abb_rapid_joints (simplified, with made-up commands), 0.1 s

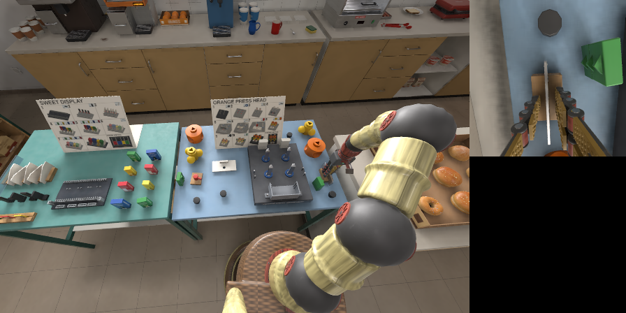R joints 31 27 36 84 0 33 -38, 536 -298 45, 0 0 -100, -13 99 0, 24. Torso joints 256. Base. Camera 48 191 934, 53 3 -85, 6 -100 0
MoveAbsJ [30.7,27.1,36.2,83.6,0.2,32.6,-38.3], v10, fine, tool0;
g_MoveTo 24.0;
Set_torso [255.8];
Set_base [0.0,0.0,0.0];

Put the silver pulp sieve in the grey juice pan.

MoveAbsJ [30.7,27.2,36.1,83.5,0.3,32.8,-38.3], v10, fine, tool0;
g_MoveTo 0.0;
